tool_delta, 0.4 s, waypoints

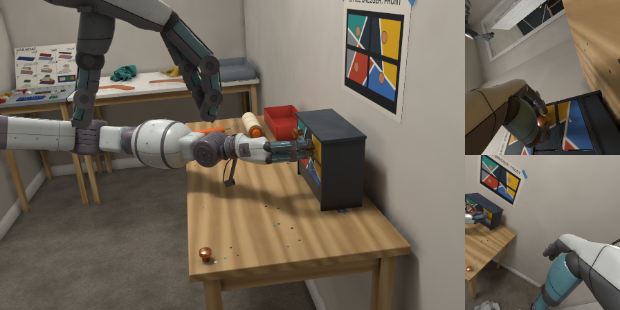R -110 122 458, 0 100 0, 99 0 10, 119, tips 21 -14 152, 30 130 154, 6 130 155. L 149 385 954, 99 0 11, -11 34 93, 28, tips 22 -34 153, 33 -82 155, 9 -83 154. Base. Camera 536, -3 38 93, 100 7 0

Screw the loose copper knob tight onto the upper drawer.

R500500500t500500500 L500500500500500500488t499494500i500507500m500506500 B500500500
